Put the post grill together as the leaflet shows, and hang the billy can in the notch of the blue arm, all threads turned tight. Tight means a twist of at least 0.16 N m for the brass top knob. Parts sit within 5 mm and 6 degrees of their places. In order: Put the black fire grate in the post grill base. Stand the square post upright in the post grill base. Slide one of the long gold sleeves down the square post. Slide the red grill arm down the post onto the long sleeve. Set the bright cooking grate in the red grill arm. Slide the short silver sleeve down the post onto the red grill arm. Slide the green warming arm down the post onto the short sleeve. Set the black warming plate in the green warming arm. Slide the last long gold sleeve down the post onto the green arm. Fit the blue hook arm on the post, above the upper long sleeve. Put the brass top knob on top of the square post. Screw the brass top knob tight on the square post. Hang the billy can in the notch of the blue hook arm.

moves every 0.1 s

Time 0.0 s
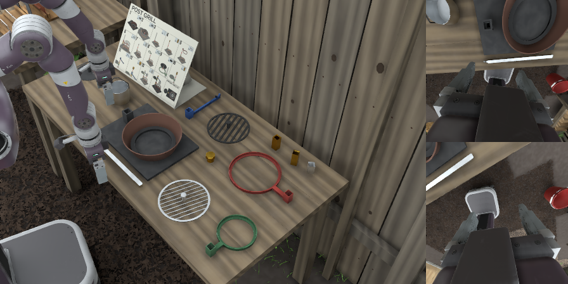C546 R411792501501600500545500410094e393667496 L402797595501600501544500410094e364682585

R499499500500500500496 L499499500500500500488
R497502506500495501500 L497504508
R494508515499488502496 L493512520500501500483
R492511521499484503500 L491520532500502500500
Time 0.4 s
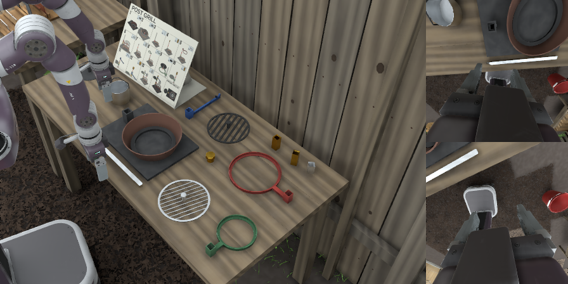C546 R410794505499600499555500416087e394669499 L400801601500600501543500410065e365684588

R491511524499483504496 L490523539500502500485
R491512524499482504500 L488524540500502500500
R491512523500482503496 L488524539500502499500
R491512522500482502500 L489522535501500499500
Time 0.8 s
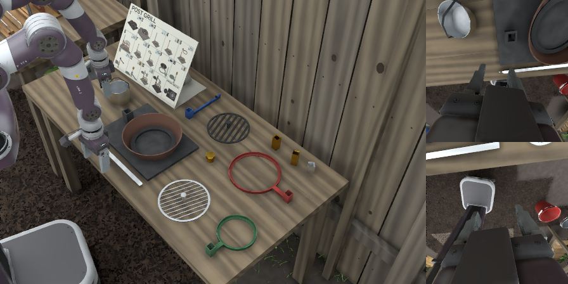C546 R406800516494600497575502434079e395674509 L396811618501600500541499409050e364693600

R492512523500482502496 L491518530501497500500
R492512523500482502500 L494511519501496500500
R492512523501482502496 L497504508
R492513524501483502500
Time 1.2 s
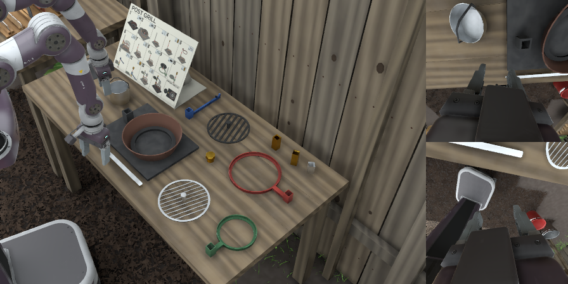C546 R403806526492600494590505457071e394680519 L394816625500600500544500410050e363698607

R493513524501483502495
R492513525501482502500
R492513526501482501496
R492514526501482501500
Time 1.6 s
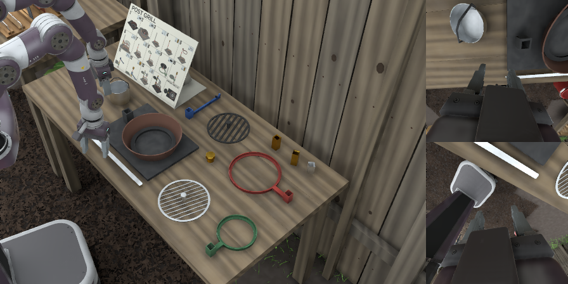C546 R400812538492599492598507483062e392687529 L394816625500600501544500410050e363698606

R492514526501482501495
R492514527502482501500
R492515527502482500495
R492515528502482500500
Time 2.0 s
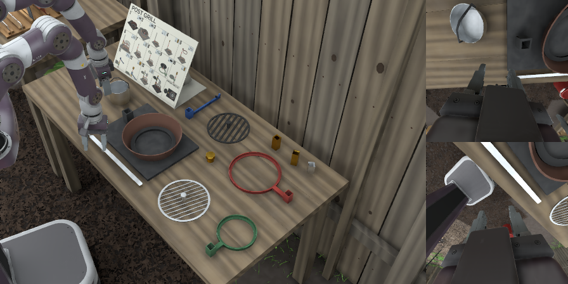C546 R396819550493599491599508510052e388694538 L394816625501600501544500410050e363698606

R492515529502482500495
R492515530503482500500
R491516530503482500497
R491516530503483500500
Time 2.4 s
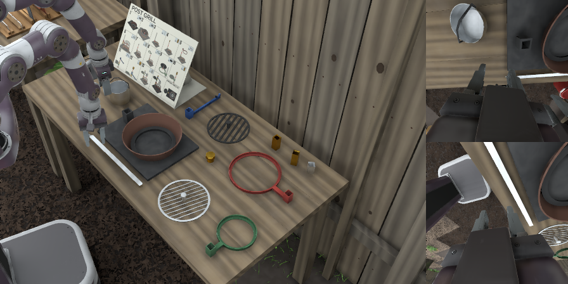C546 R392826563495600492592508537044e383702546 L394816625501600501544500410050e363698606

R492516531504483500500
R491517532504482499500
R491517533504482499500
R491517533505485499500
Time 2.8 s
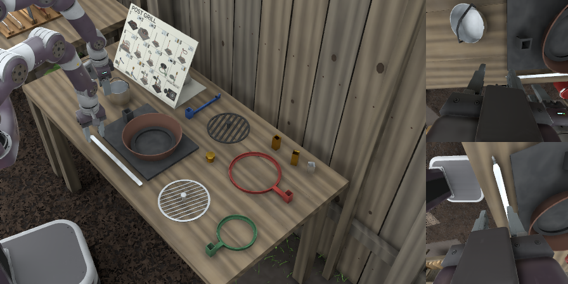C546 R388834578498600495579505561044e377712553 L394816625501600501544500410050e363698606

R492517533506489498500
R494512524505493498500
R497504511
hold
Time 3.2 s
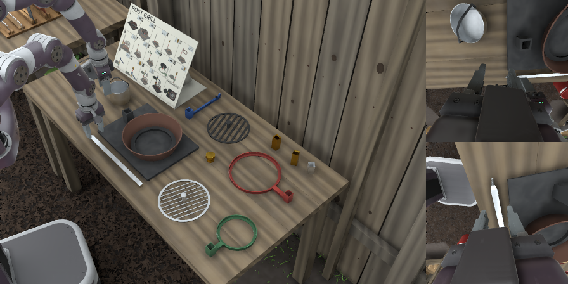C546 R386838587500600500574500568044e373719556 L394816625501600501544500410050e363698606

hold
hold
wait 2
R500499498 L499498498
hold
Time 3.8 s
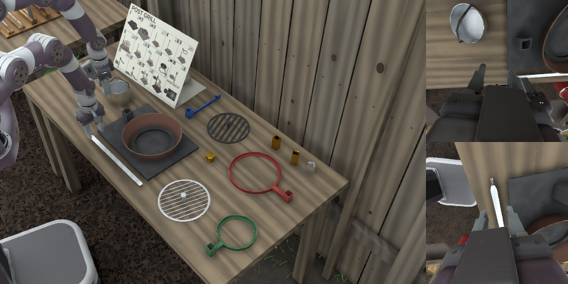C546 R386838586500600500574500567044e373719555 L393816625501600501544500410050e363698606

R500498498
hold
hold
R499516501500500500491
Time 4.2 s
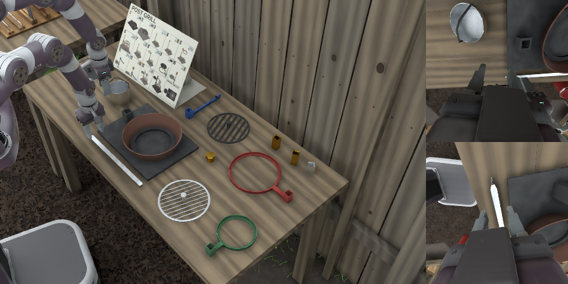C546 R386838586500600500574500567044e373719555 L393816625501600501544500410050e363698606

R499533502499500500489
R500536501
R500528501
R499516499
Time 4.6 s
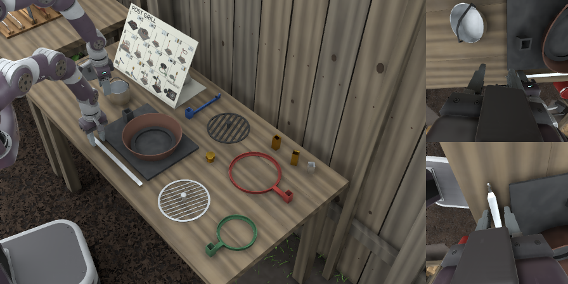C546 R386851587499600499574501567033e373734555 L393816625501600501544500410050e363698606

hold
hold
R500499499501499500479
hold
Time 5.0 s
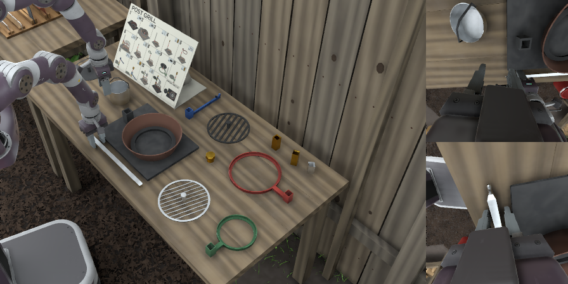C546 R386853587500600500573500568025e373735555 L393816625501600501544500410050e363698606

hold
R500499500500500499500
R500496499
R501482498500500500495
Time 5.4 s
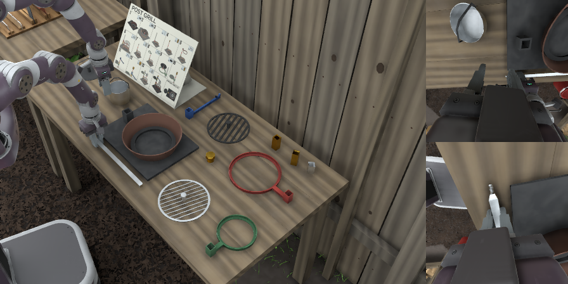C546 R386853587500600500574500567016e373735555 L393816625501600501544500410050e363698606

R503465496
R506453493
R508448490
R510447486499499500500
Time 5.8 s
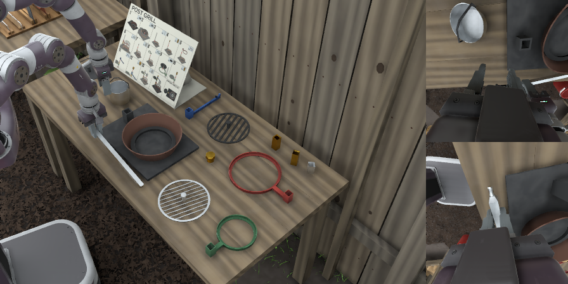C546 R389835585500600501574500567016e375716554 L393816625500600501544500410050e363698606

R513447484
R516450481
R518453479
R520455476
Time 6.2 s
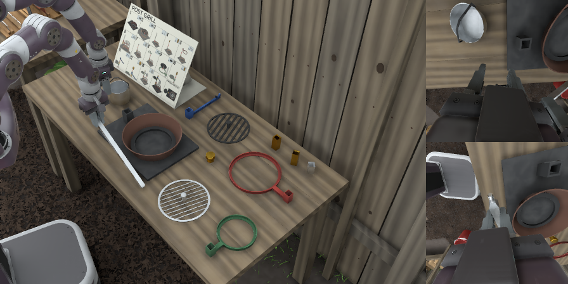C546 R395814577500600501573500568016e378696547 L393816625500600501544500410050e363698606

R522459474499500500506
R524460471499500500505
R526462469
R528466467
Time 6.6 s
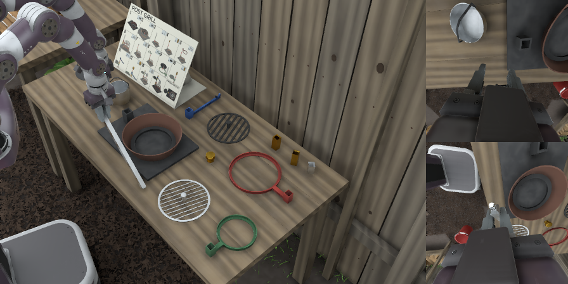C546 R406798566500600501573500568016e383682536 L393816625500600501544500410050e363698606

R529470466
R529476467
R527479468 L499499499
R524482472
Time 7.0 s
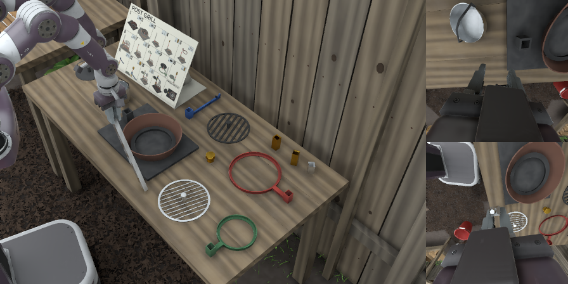C546 R418788552499600500573501568016e388674524 L393816625500600501544500410050e363698606

R520485477
R511491486
R504495494
R500497499
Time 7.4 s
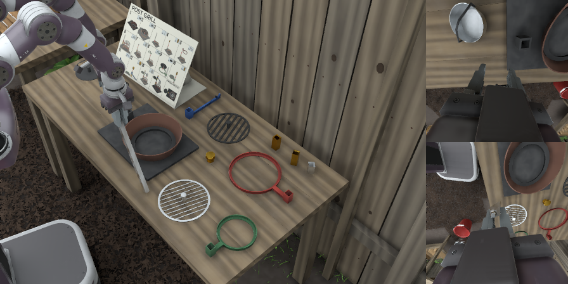C546 R424785546499600500573500568016e390672520 L394816625500600501544500410050e363698606

R499497500500500499490
hold
hold
hold
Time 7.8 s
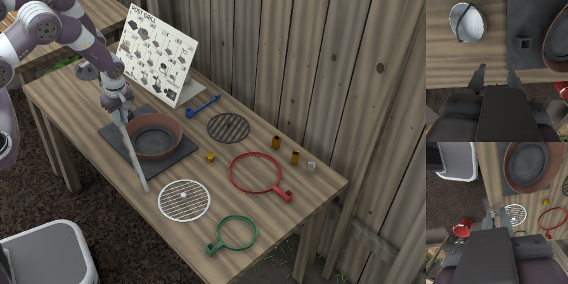C546 R424784546500600500573500568016e390672520 L393816625500600501544500410050e363698606

R498496500
R494486505500500500500
R488475511501500501500
R483470518504500503500
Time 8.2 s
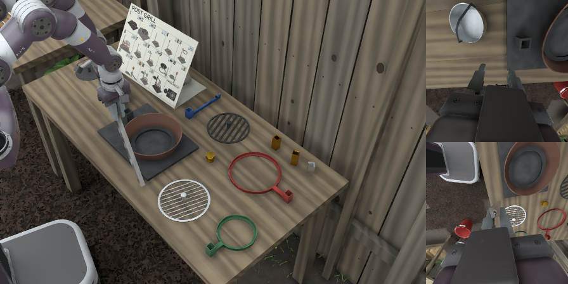C546 R422780549499600501574501568016e387669520 L394816625500600501544500410050e363698606

R480471521508500506500
R481475521510500508500
R482479519510500509500
R484482516509500509500
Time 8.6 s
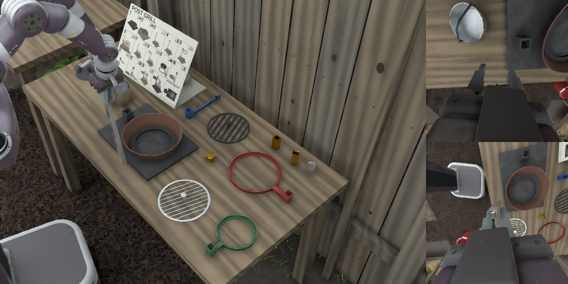C546 R413769559484597516574501568016e383665518 L393816625500600501544500410050e363698606

R488484513508500507500
R493490507505500503500
R497495502
hold
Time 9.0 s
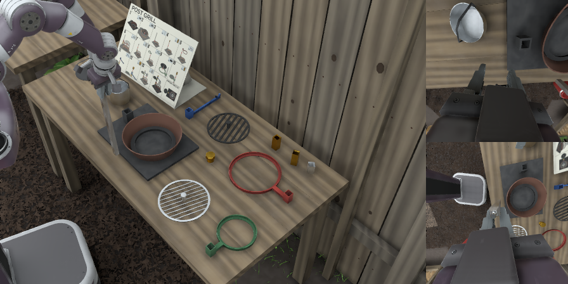C546 R410766561480596521573500568016e382664517 L393816625500600501544500410050e363698606

hold
R501493494501508501500
R502489489500515501500
R502487486500517500500
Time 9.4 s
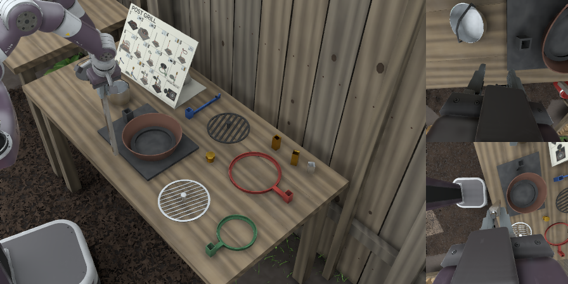C546 R411764559483596524582501557016e381662514 L394816625500600501544500410050e363698606

R502487486500518500500
R503487486500518500500
R503487487500518500500
R503487487501518500500
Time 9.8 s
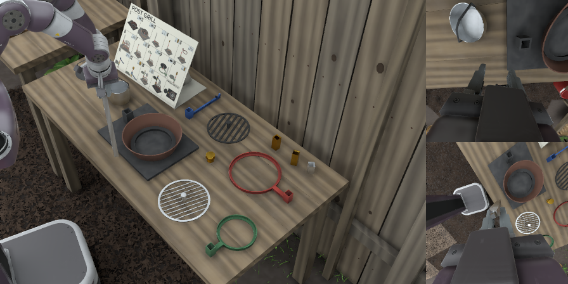C546 R413760554490596528594500535016e377657508 L393816625500600501544500410050e363698606

R502487487500517500500
R502487486500517500500
R503487487501518500500
R503487486500518500500
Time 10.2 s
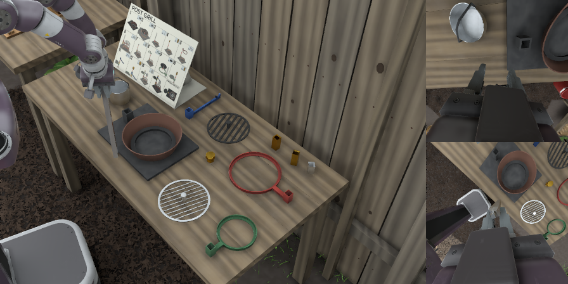C546 R414755547498595530600500505016e373653503 L393816625500600501544500410050e363698606

R503487486499518500500
R503487487501518500500
R502487487501517500500
R502487486500518500500
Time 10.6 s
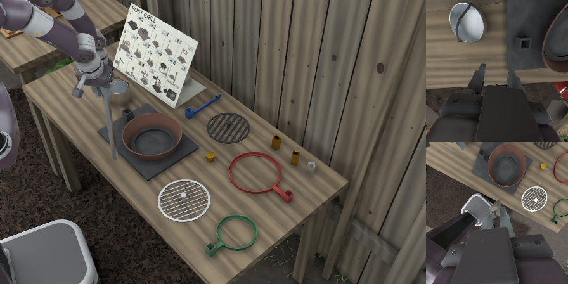C546 R416750542506596529598501478016e368650499 L393816625500600501544500410050e363698606

R503487486500518499500
R503487486501517499500
R503487487501517500500
R502487486500518500500
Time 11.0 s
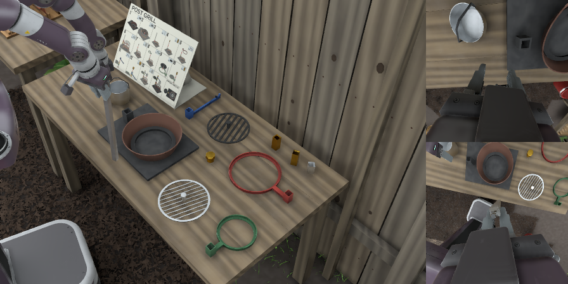C546 R418746536513596526588501453016e363648495 L393816625500600501544500410050e363698606

R503487486500518499500
R502487486500518499500
R502487486501518500500
R502487486501518500500
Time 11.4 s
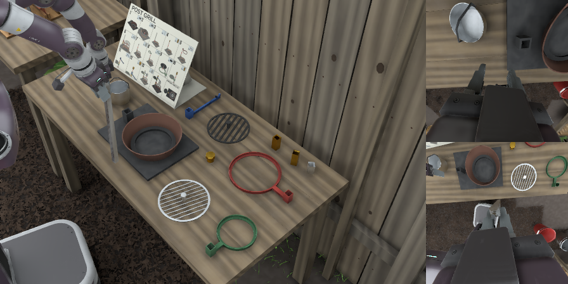C546 R419741530520596522572501430016e358646492 L393816625500600501544500410050e363698606

R503487486500518499500
R502487486500517499500
R502487486501517499500
R502487485500518499500
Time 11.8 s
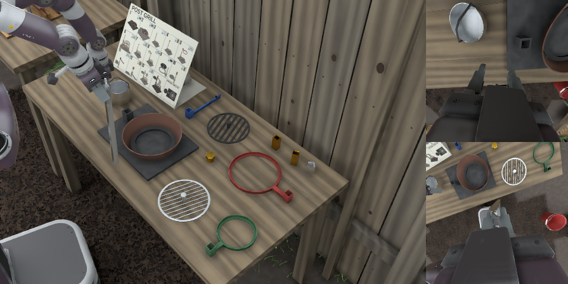C546 R421737523526596515551500414016e354644489 L393816625500600501544500410050e363698606

R502486484500517500500
R502483482501512500500
R503481479500507499500
R502486485
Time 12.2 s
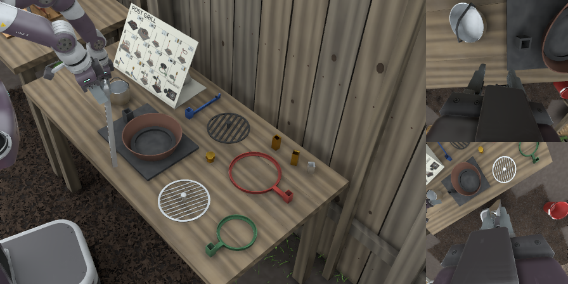C546 R422731516527596511536500407016e350644487 L394816625500600501544500410050e363698606

hold
hold
hold
hold
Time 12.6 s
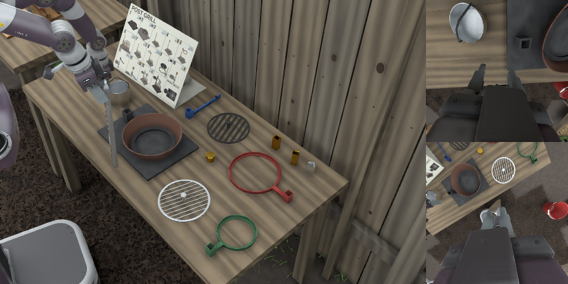C546 R423731515527596510536500407016e349644487 L394816625500600501544500410050e363698606

hold
R497497499501500499500
R497497500
hold
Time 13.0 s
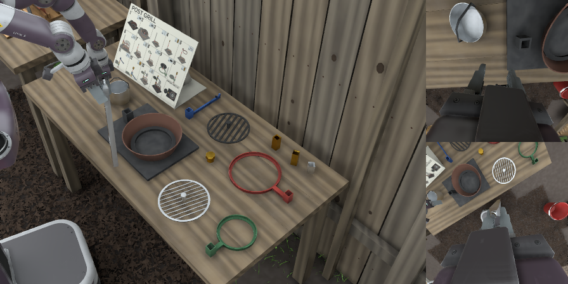C546 R422730515528595511536500407016e348644486 L393816625500600501544500410050e363698606

hold
hold
B502499501
B506495503
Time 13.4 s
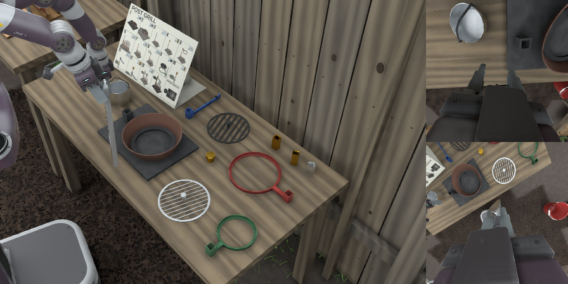C546 R422730515528595511536500407016e349644486 L394815625501600501545500410050e364698606

B512490505
B520485508
B527480511
B533475513
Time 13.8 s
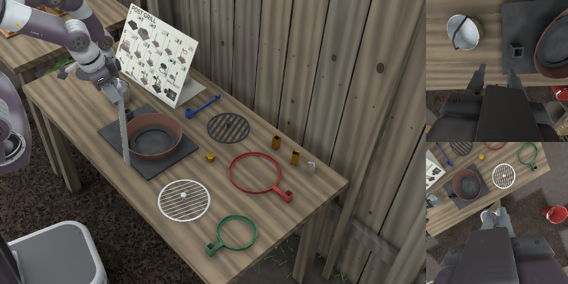C546 R434730516528595512539500408016e360644486 L402815625501600501547500412050e372698606

B538471515
B542467518
B547464520
B550462521
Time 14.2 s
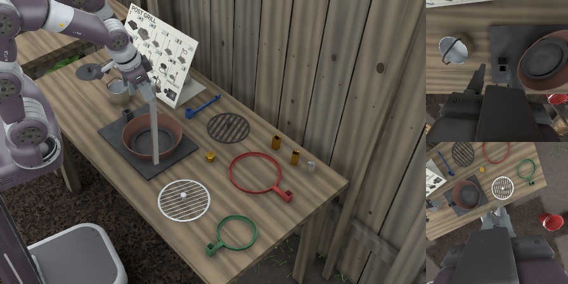C546 R458730519527595513544500410016e384644484 L420815626501600501552500414050e389698605

B553460522
B555458523
B556457523
B556458523
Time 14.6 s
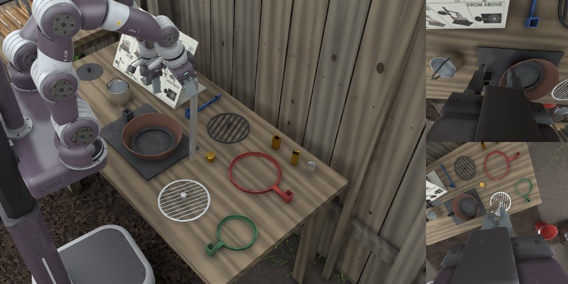C546 R488731524526595515550500413016e416644484 L443816628500600501558500418050e413698605

B555459522
B553460522
R497497500 B550462521
B547464520
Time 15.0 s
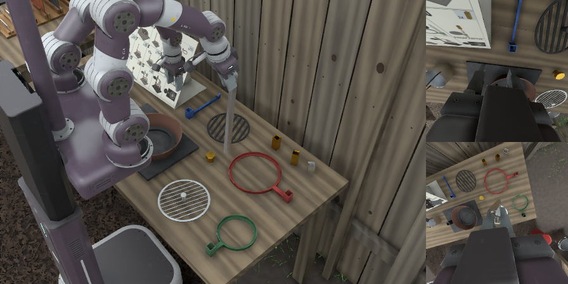C546 R516731530525595517556500417016e446644486 L464816631500600501563501422050e436698606

B543467518
B538470516
B533475513
B527479511
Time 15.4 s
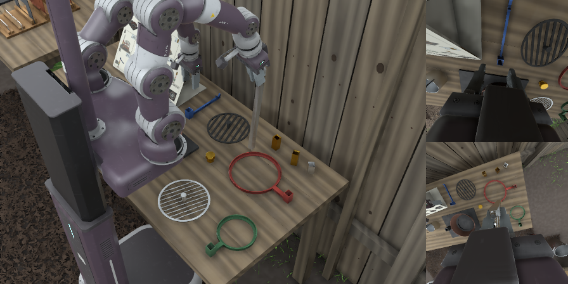C546 R535731536524595518559500420016e469644489 L478816634500600501566501425050e452698608

B520484509
B514489506
B507495503
hold
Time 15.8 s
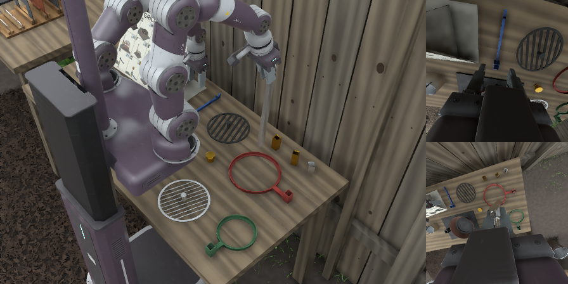C546 R541731538523595518561500421016e477643490 L483816636500600501568501426050e459698610

hold
hold
hold
hold
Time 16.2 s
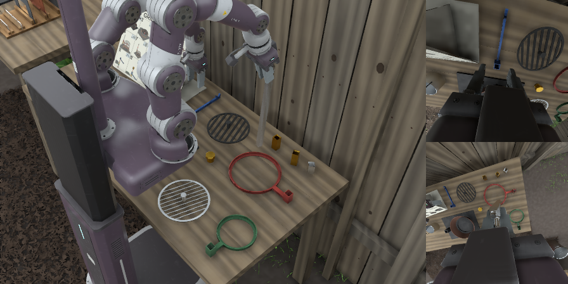C546 R540730538524595518561500420016e478644490 L482816636500600501568500426050e459698610

hold
hold
hold
L507504493500507500500
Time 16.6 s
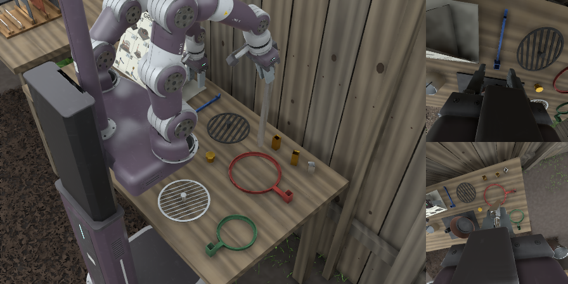C546 R540731538524595518561500420016e478644490 L482816636500600501568500426050e459698610

L516509486500513500500
L520512483500516500500
L521512482500517500500
L521512482500517499500
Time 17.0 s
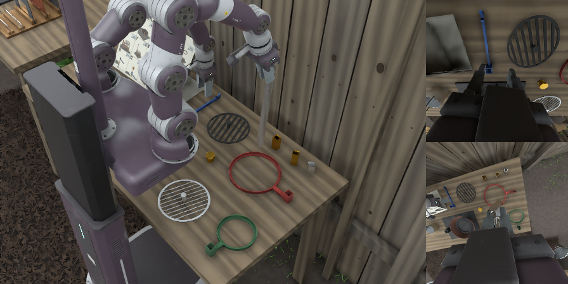C546 R540731538523595518561500420016e478644490 L492821628500600501546501411050e465703606

L521512482500518499500
L520512482500518500500
L521512482499517500500
L521512482499517499500
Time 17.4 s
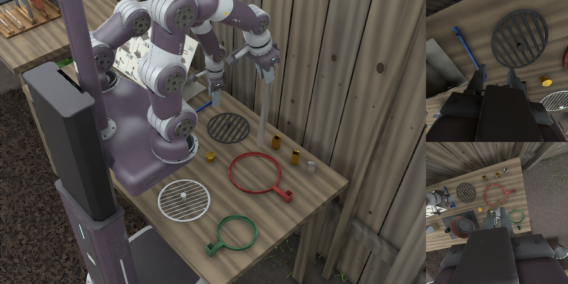C546 R540731538524595518561500420016e478644490 L502827621499600500521500402050e471710600

L521512482500517499500
L521512482500517499500
L521512482500516499500
L521512482500511499500
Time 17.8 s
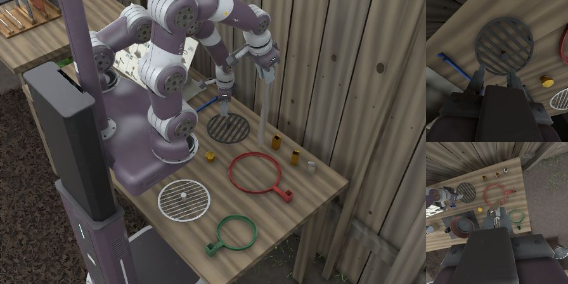C546 R540731538524595518561500420016e478644490 L512833613500600500497500400050e476718594

L520512483500506500500
L512508489
L504502496500500499500
hold
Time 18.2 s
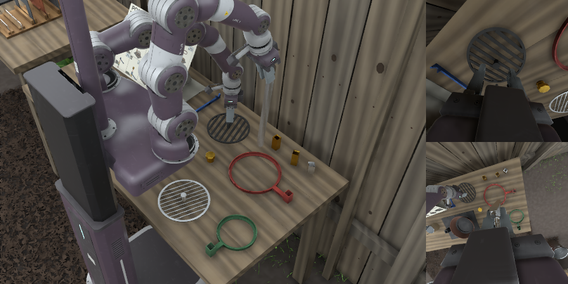C546 R541731538524595518561500421016e478644490 L516836609500600500494500400050e479723591

hold
hold
hold
L498499501
hold
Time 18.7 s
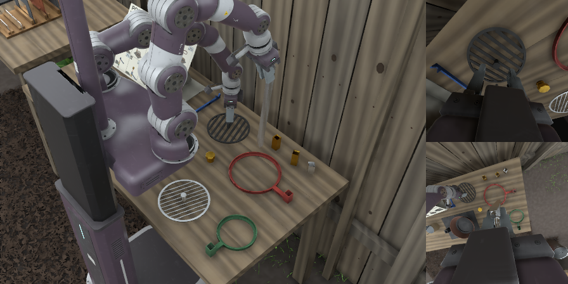C546 R540731538524595518561500420016e478644490 L516836610500600500494500400050e479723591

hold
hold
L497515500
L496531500
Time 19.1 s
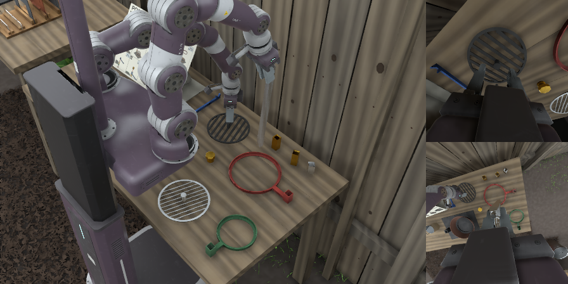C546 R540731538524595518561500420016e478644490 L516838610500600500494500400050e479725591

L496535500
L498528500
L498516499
hold
